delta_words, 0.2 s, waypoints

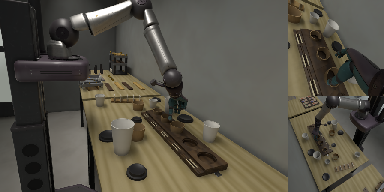R 180 350 822, 3 100 -1, 50 -1 87, 88, tips 15 -5 124, 24 98 125, 7 98 125, -10 40 66, -21 39 60. Base. Camera 448, 2 30 95, 100 -7 0

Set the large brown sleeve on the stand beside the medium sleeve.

R left 34 up 4 away 58 cw 1 tipleft 1 close 1t500500500i500500500m500500500r500500500l500500500 B500500500
